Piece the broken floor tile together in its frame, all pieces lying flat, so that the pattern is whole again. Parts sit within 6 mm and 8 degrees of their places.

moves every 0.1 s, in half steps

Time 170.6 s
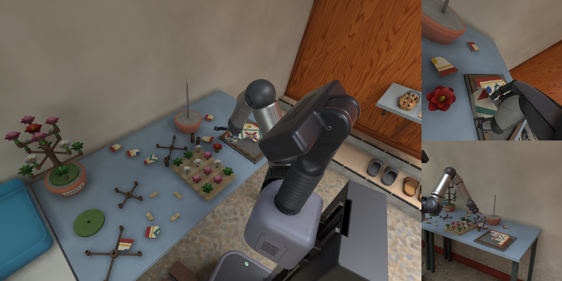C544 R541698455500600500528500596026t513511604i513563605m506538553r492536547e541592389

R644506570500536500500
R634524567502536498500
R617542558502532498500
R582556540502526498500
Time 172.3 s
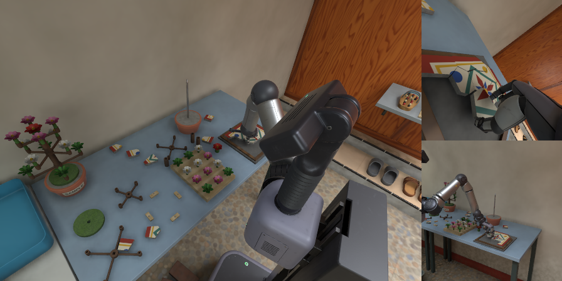C544 R565711467511599509550486586026t513511604i513563605m506538553r492536547e550604409

R498512496e495514510
R498510498e509510514
R500510498e521508515
R500508500e525508515
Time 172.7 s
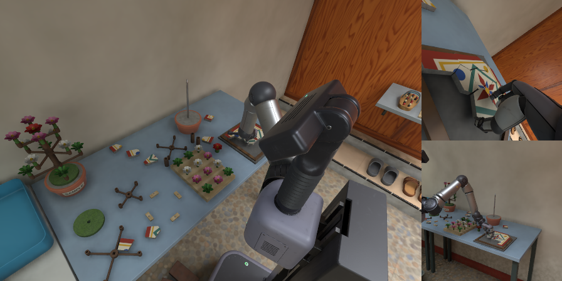C544 R565713467515598511549483585026t513511604i513563605m506538553r492536547e550606410

R500506502
R500504502
hold
hold
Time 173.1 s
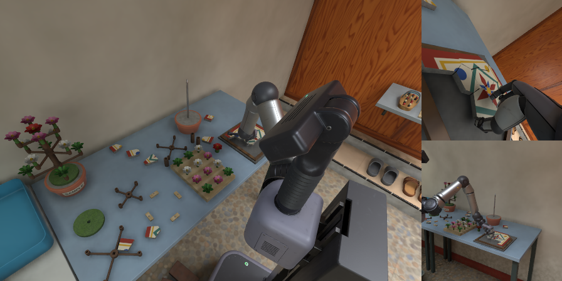C544 R565714467515598511549483585026t513511604i513563605m506538553r492536547e552606412

hold
Rt500512499i501489498
R500500498t500504500i500496500
R500498498t500499500i500501500
R498494498t500498500i500502500
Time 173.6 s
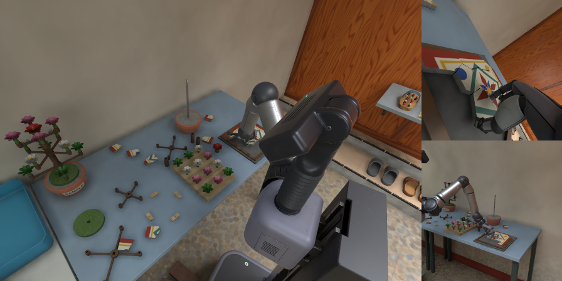C544 R565714467515598511549483585028t512510605i513564605m506538553r492536547e552607412

R496474498t500497500i500503500
R486456497500500502500t500496500i500505500
R454450497503496512500i500507500m500499504r500499504
R416454495503492524500m500498506r500498506
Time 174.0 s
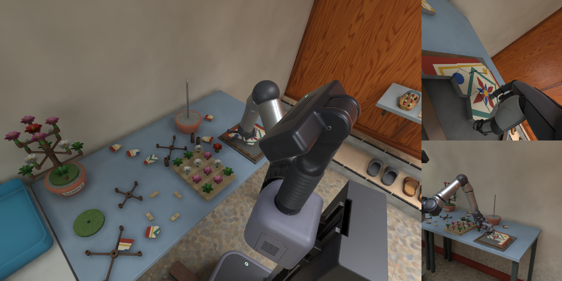C544 R563709467513598511549483585034t512507605i513569605m506537554r492535548e552603409

R383466492504486536500m500499506r500498507
R369472493503484546500m500500505
R373462493503480550500i500501500m500501504r500500503
R383452492503480550500
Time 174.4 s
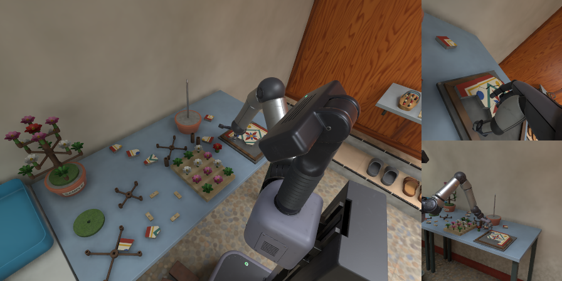C544 R544704467491599514545492589036t512506605i513572605m506536561r492533555e556599406

R403452493502482544500
R426462494502486534500
R452476497501490522500
hold
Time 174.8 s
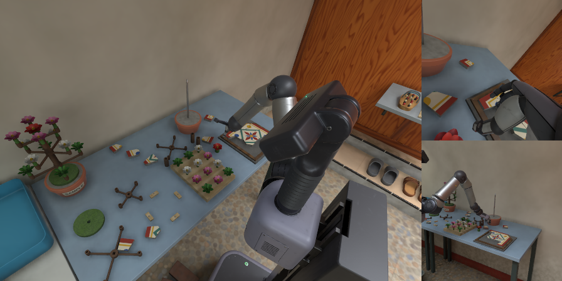C544 R530698466470595513538499592036t512505605i513572605m506537562r492534555e564597406

hold
R496498498
hold
hold
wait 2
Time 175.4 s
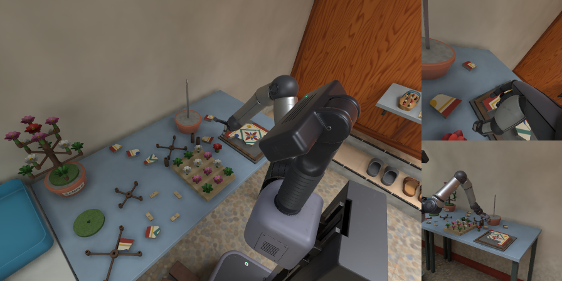C544 R529698466468594513537500593037t512505605i513572605m506537562r492534555e565597406

B500499503
B500496513
B500492528
B499487543
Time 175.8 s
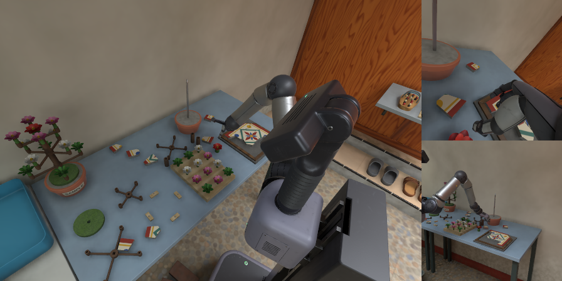C544 R524697466468594512534500594037t512505605i513572605m506537562r492534555e562597407

B499483555
B499481565
B500479572
B500478575
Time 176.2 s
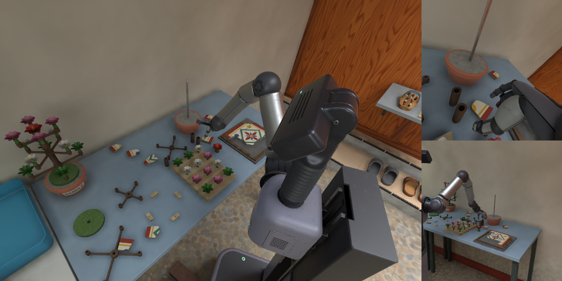C544 R502698463466594506516500599037t512505605i513572605m506537562r492534555e550597411

B500478575
B499479573
B499480567
B499483557
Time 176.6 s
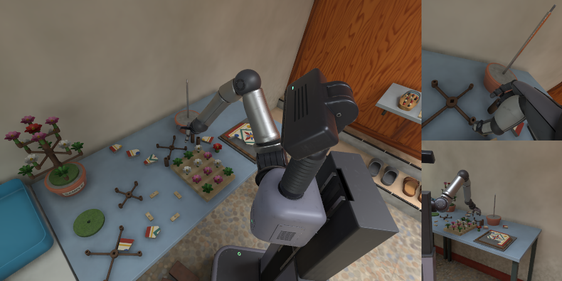C544 R476698453466594499495500600037t512505605i513572605m506537562r492534555e534597413

B500487545
B500491532
B500495517
hold
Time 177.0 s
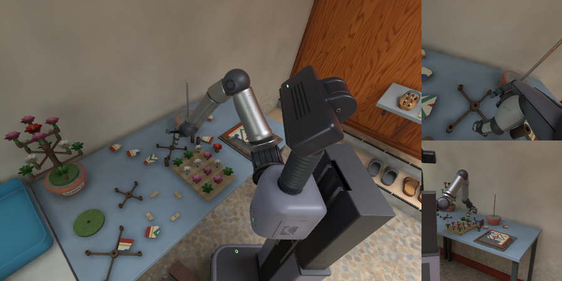C544 R465698447466594495485500599037t512505605i513572605m506537562r492534555e527597413

hold
hold
hold
R498500498500498500500
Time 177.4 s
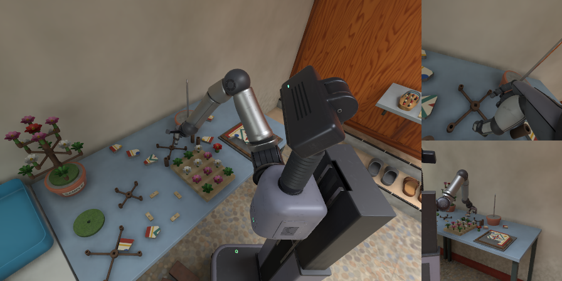C544 R465698447466594495485500599037t512505605i513572605m506537562r492534555e527597413

R482504497500492500500
R460514496500484500500e485526521
R424534496500480500500e466554538
R392552496500480498500e444578541
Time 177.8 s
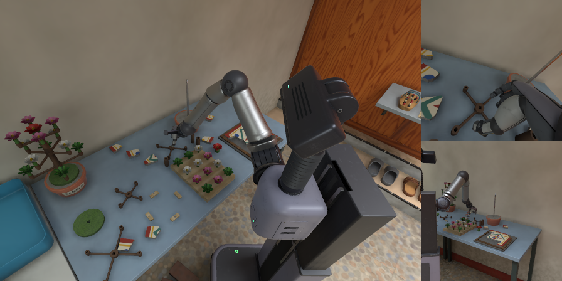C544 R460700447466594493479500598037t512505605i513572605m506537562r492534555e525600416

R360546498
R337530495
R325512490500496502500
R327506484
